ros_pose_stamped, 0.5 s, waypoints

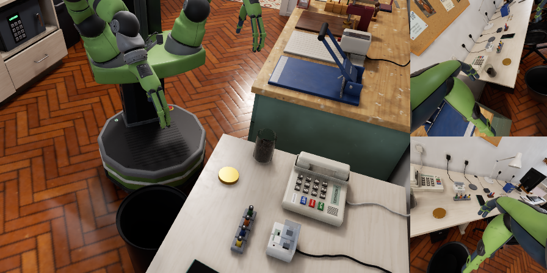R 699 -145 991, 4 11 -99, 100 4 4, 118, tips 15 -28 141, 23 110 144, 6 110 144. L 516 242 1070, 0 0 -100, -100 0 0, 118, tips 15 27 141, 23 -110 144, 6 -110 144. Camera 1476 -348 1621, -67 31 -68, 39 92 4
right_pose: {position: {x: 0.6988, y: -0.1452, z: 0.9905}, orientation: {x: -0.692, y: -0.719, z: -0.051, w: 0.023}}
right_gripper: {position: 0.1181}
right_thumb: {thumb_x: 0.0151, thumb_y: -0.0278, thumb_z: 0.1408}
right_index: {index_x: 0.0231, index_y: 0.1102, index_z: 0.1438}
right_middle: {middle_x: 0.0061, middle_y: 0.1104, middle_z: 0.1437}
left_pose: {position: {x: 0.5157, y: 0.2420, z: 1.0700}, orientation: {x: 0.707, y: -0.707, z: 0.000, w: 0.001}}
left_gripper: {position: 0.1181}
left_thumb: {thumb_x: 0.0151, thumb_y: 0.0275, thumb_z: 0.1409}
left_index: {index_x: 0.0232, index_y: -0.1102, index_z: 0.1438}
left_middle: {middle_x: 0.0061, middle_y: -0.1103, middle_z: 0.1437}

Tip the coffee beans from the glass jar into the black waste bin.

right_pose: {position: {x: 0.7609, y: 0.0294, z: 0.8944}, orientation: {x: -0.633, y: -0.708, z: -0.274, w: 0.152}}
left_pose: {position: {x: 0.5156, y: 0.2421, z: 1.0698}, orientation: {x: 0.707, y: -0.707, z: 0.000, w: 0.000}}
